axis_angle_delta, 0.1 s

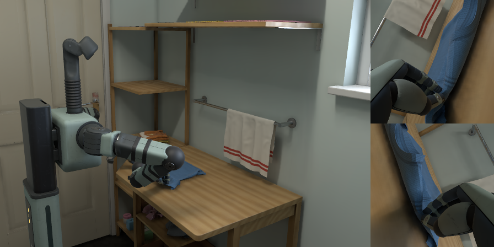R 411 -130 25, 45 -1 -89, 78 49 39, 0, tips 13 38 102, 17 49 105, 4 46 105, -11 43 102. L 413 140 31, 47 0 -88, -78 46 -41, 0, tips 12 -35 103, 16 -47 106, 3 -45 105, -11 -40 102. Base. Camera -392 -1494 726, 54 80 -25, 83 -56 1

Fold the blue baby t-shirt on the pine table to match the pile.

right position: 0.1 0.0 0.9; thumb: 0.2 1.4 -0.7; index: 0.0 -1.2 -0.5; middle: 0.0 -0.5 -0.2; ring: 0.0 0.0 0.0
left position: -0.1 0.0 0.9; thumb: 0.3 -1.8 -0.8; index: 0.1 1.3 -0.5; middle: 0.1 0.5 -0.2; ring: 0.0 0.0 0.0
base: 0.0 0.0 0.0
